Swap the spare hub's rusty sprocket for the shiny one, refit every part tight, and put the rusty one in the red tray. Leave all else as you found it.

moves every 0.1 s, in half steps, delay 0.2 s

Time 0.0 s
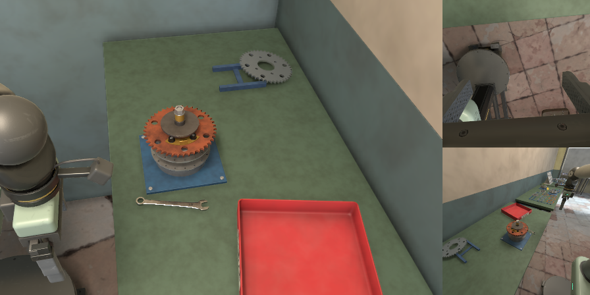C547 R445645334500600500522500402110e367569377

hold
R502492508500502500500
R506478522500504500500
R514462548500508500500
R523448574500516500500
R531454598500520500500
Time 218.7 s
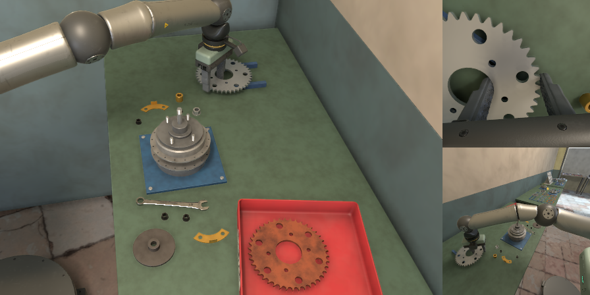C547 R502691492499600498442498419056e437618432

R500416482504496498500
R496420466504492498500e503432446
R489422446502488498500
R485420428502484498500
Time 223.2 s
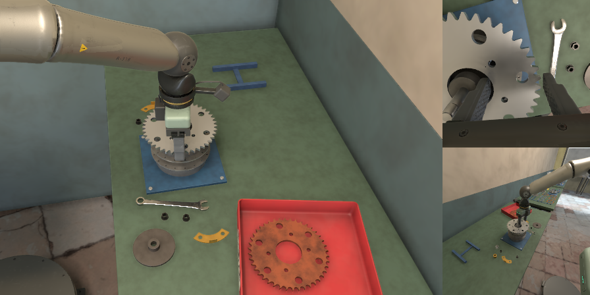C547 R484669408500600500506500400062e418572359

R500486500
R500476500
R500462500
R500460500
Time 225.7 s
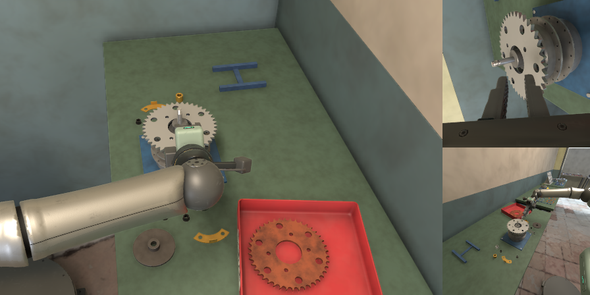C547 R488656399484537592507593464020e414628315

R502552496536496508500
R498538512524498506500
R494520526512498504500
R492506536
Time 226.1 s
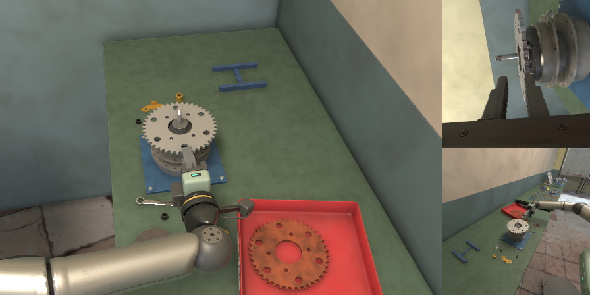C547 R489666398479503598501600497020e415649317

R492502536500500500500
R492500528
R494500518e498508500
R498500508
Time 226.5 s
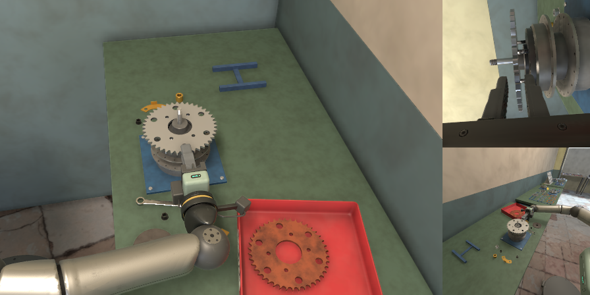C547 R487668405478500598500600500020e416651318

R500500502500500500480
hold
hold
hold
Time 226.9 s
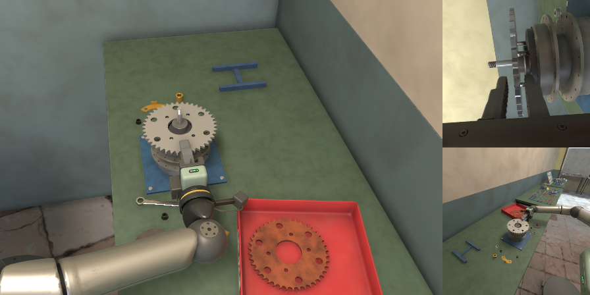C547 R487668406478500598500600500005e416652318

hold
hold
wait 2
R500496500
hold
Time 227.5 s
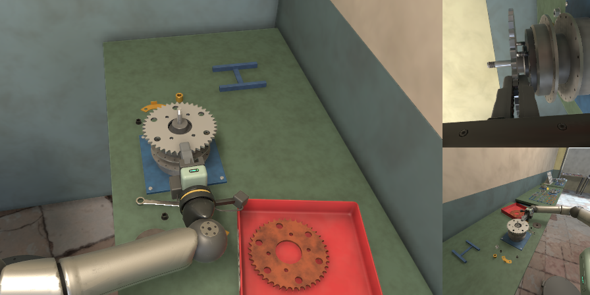C547 R487668406478500598500600500006e416652318

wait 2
R500494500504500502500
R500490504506500502500
R500490508
R498492510
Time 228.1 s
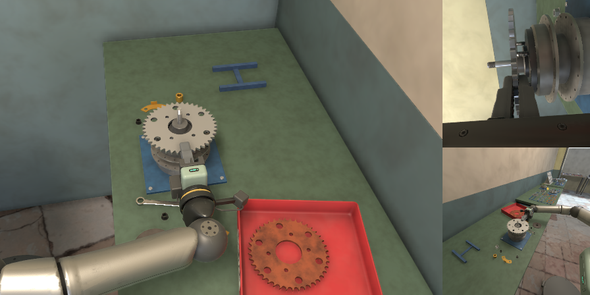C547 R487668406478501598500600499006e416651318

hold
R498496502
R498498500508500502500
R500504500
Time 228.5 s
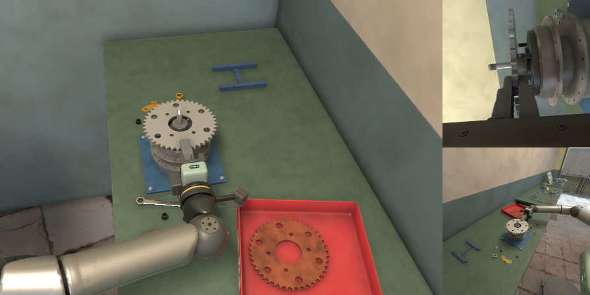C547 R487667408478501598500600499006e416651319

R500512500
R500516502504500500500
R500514500
R500508500
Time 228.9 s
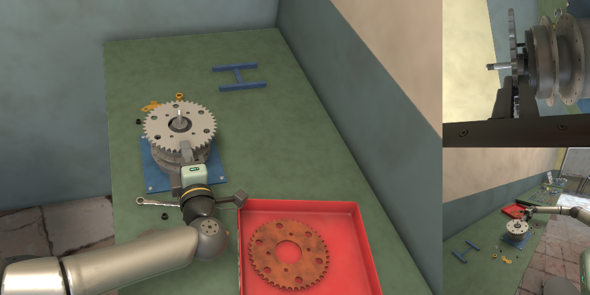C547 R487670408478499598499600500006e417653319

hold
R500498500
hold
hold
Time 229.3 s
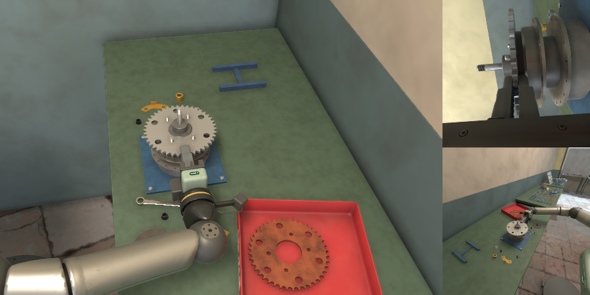C547 R487672408478500598500600500006e417654320

R500498498500502500513
hold
hold
hold
R498502500
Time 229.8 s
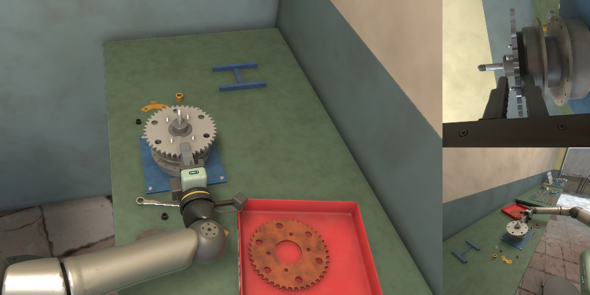C547 R487672408479500598500600500019e416653319

hold
hold
hold
hold
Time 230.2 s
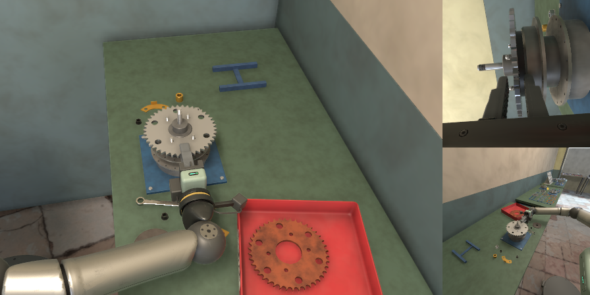C547 R487672408479500598500600500019e416654319

hold
R500502502
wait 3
R502500492
R504500482
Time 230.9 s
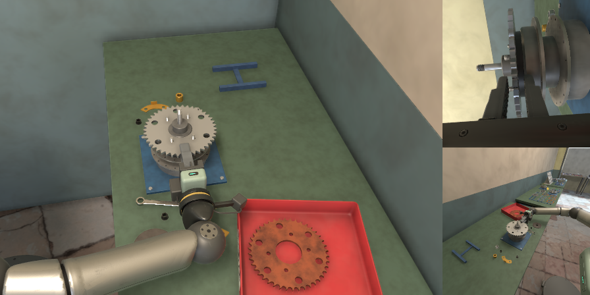C547 R487672408479500598500600500019e416654319

R508500470
R510500464
R508500468
R504498478500498500500
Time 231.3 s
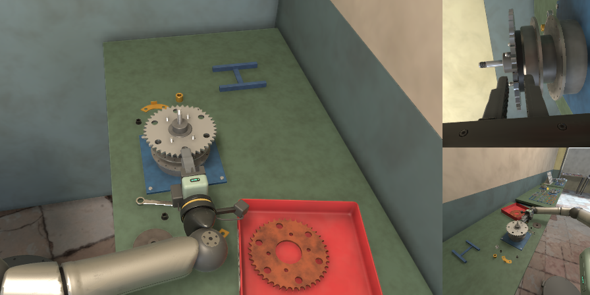C547 R488672402479500598500600500019e416653319

R502488490
R500472500498500500500
R500450504494500498500e494468490
R498432508488500496500e496446488
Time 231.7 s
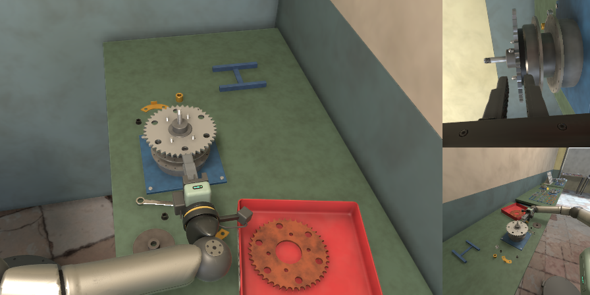C547 R489669400478500598500600500019e416651318

R496424518476500494500e500414490
R494426526462500492500e500388496
R492442532450500491500
R492462534444500489500
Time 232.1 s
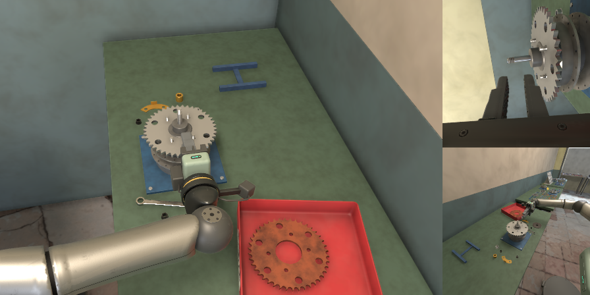C547 R488654403479519596504598482019e416633317

R492484534442500487500
R494502534442500487500
R494510532440500487500e503386560
R492512532440500487540e503392570
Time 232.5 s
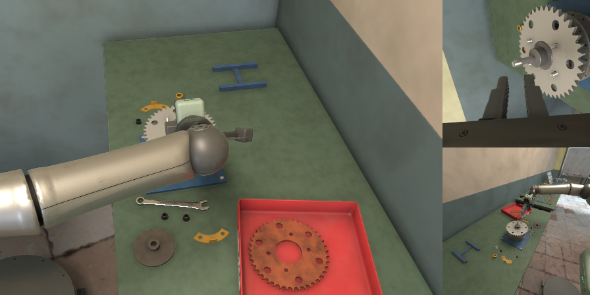C547 R486649411482559579512580442019e416604324

R492510530440500487540
R494508528440500487540
R494506528440500487539
R494504526442500487500e501430604
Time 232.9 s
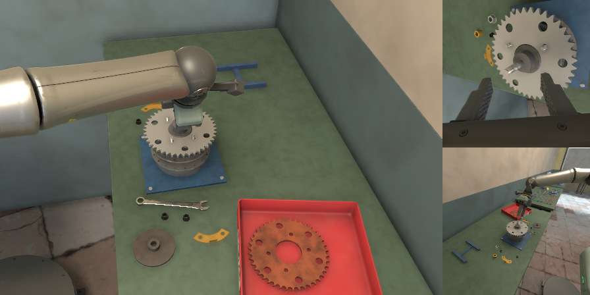C547 R485652417490589544519545413077e417581342

R496502522450500489500
R496504516460500490500
R496516510472500494500
R498530506484498496500
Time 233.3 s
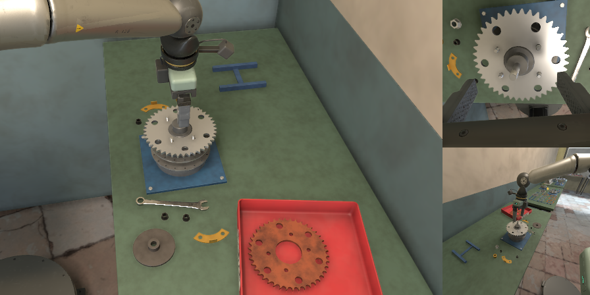C547 R484653422498600507521507403098e417569363

R500536502
R500530502
R500516500
hold
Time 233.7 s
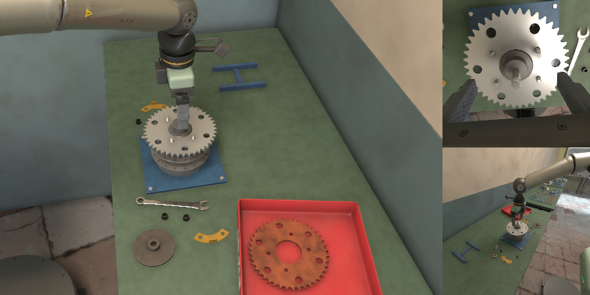C547 R484659423500600500522500402098e420570367

hold
hold
R500506500
R500516500
R500530500
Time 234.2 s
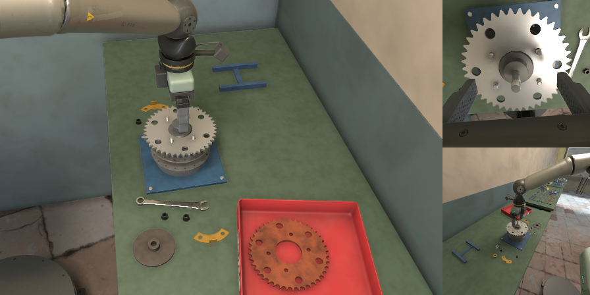C547 R484660423500600500522500402098e420570367

R500538500e516518498
R500538500e516518498
R500534500e512514500
R500526500e510510500
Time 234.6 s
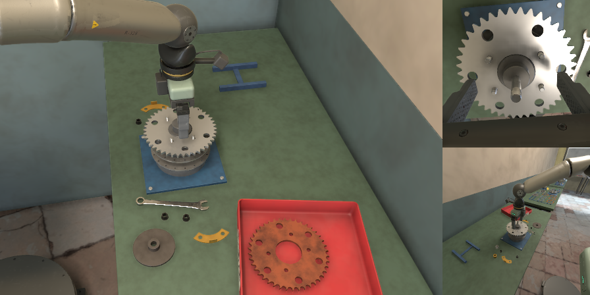C547 R484667423500600500522500402098e423574366

R500520500e508508500
R500518500e506508502
R498518500e506508502
R498524500e508510500
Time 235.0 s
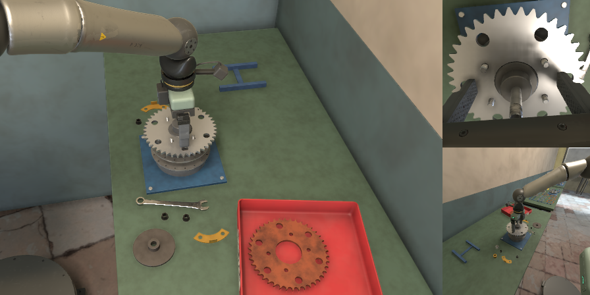C547 R484671423500600500522500402098e424575367

R498526500e508510500
Re508512500
hold
R498520500
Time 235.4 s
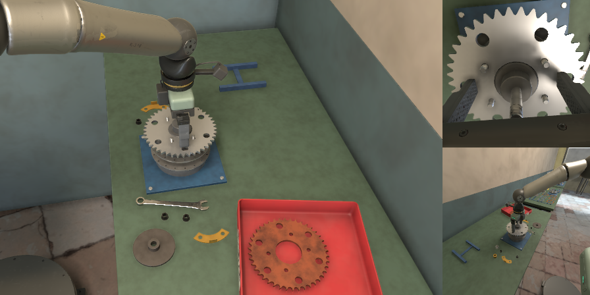C547 R484671423500600500522500402098e424575367

R498510500
R498490500
R498468500
R500450500
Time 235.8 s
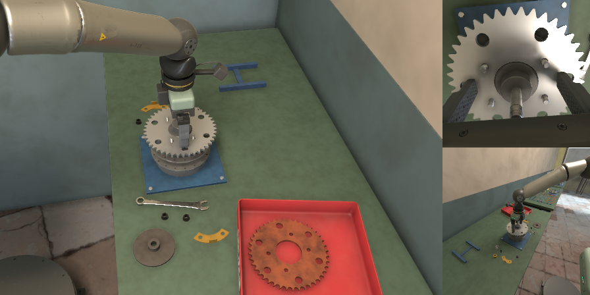C547 R484671423500600500522500402098e423575367

R502450500
R502464500
R500478500e496496496
R500490500
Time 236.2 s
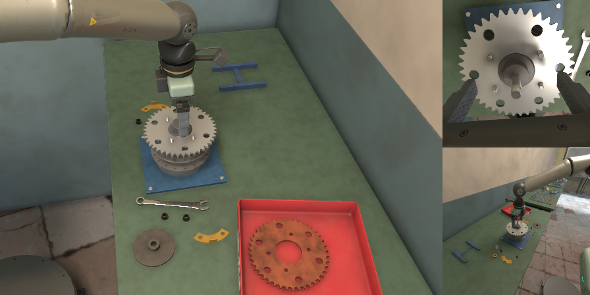C547 R484661423500600500522500402098e420571367

R500498500
hold
hold
R500490500
R500478500
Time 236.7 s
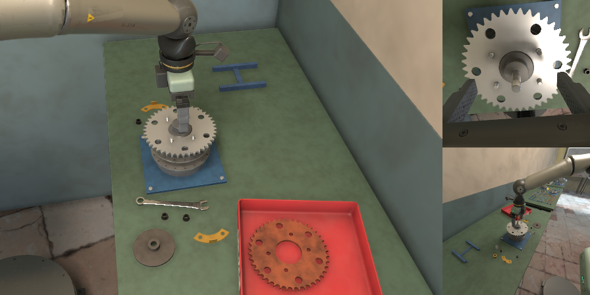C547 R484660423500600500522500402098e420571366

R498468502
R498466506
R492476520
R482492538500500500460
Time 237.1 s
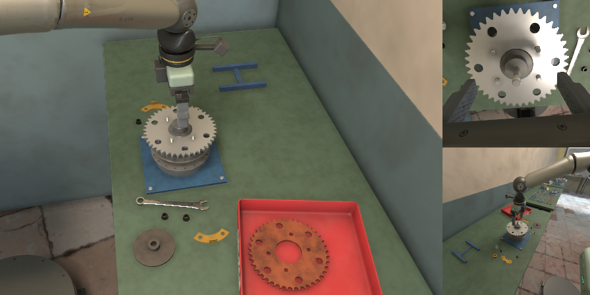C547 R483655423500600500522500402098e418568367

R475506560498500500460e508500528
R467518576498500500460e516504536
R463540586500500500460e522510544
R461558590502500500461e527518552
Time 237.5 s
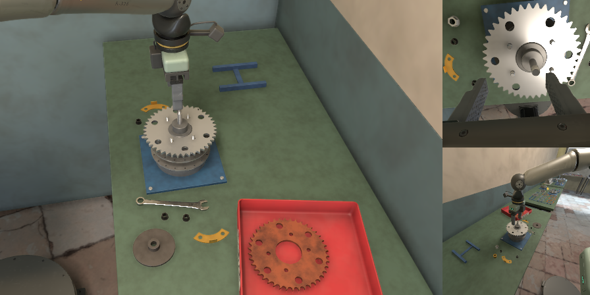C547 R479653433500600500522500402058e419568373

R461572592e533526558
R461576592500500500500e535532564
R461578588e535536566
R463578584e531540566
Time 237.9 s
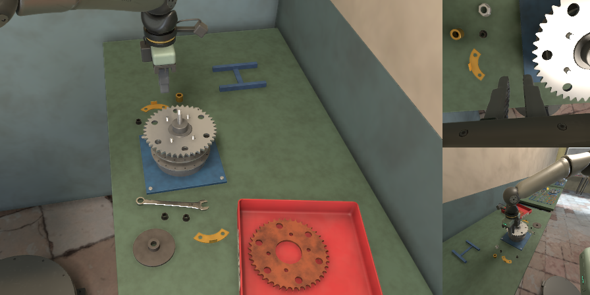C547 R471667453500600500522500402016e426573386

R469576568
R479568550
R488548528
R494530512
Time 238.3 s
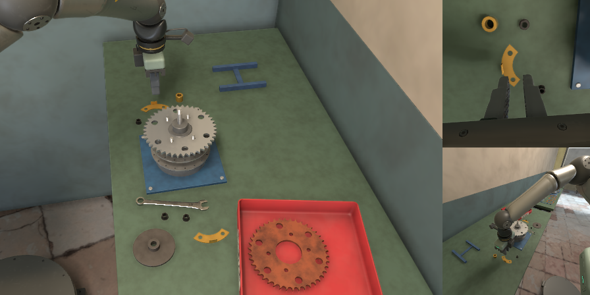C547 R463684470500600499522500402016e432582399

R498514502
hold
R500500500
hold
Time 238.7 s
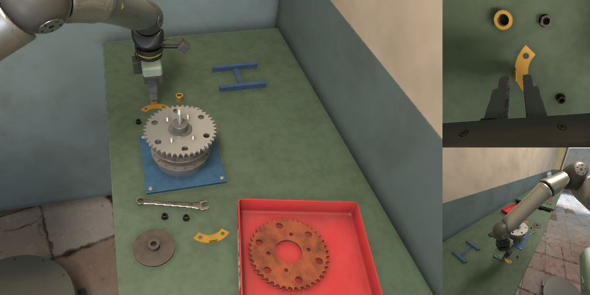C547 R462690473500600500522500402016e433584401

hold
R500506502
R500512502
R500522500
R500528498
R500524500
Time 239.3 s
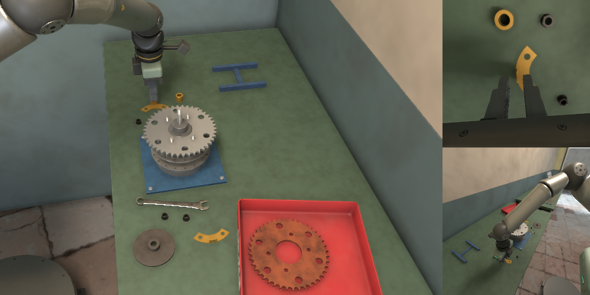C547 R462691473500600500522500402016e434585402

R500516502
R500508500e506508496
R500502500500500500484
hold
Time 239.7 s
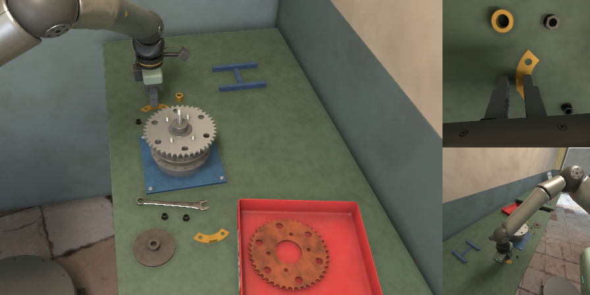C547 R462696473500600500522500402016e435587403

hold
hold
R500498500
R500488500
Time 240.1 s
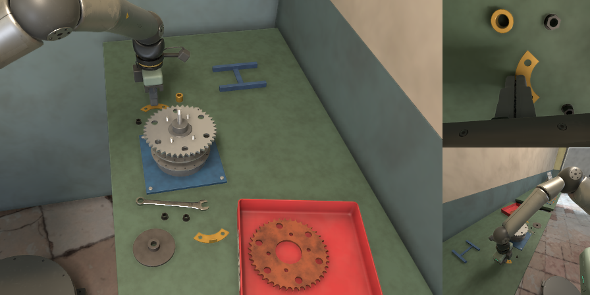C547 R462696473500600500522500402000e435588402

R500472498
R502448496
R504428492
R512416480e478462466
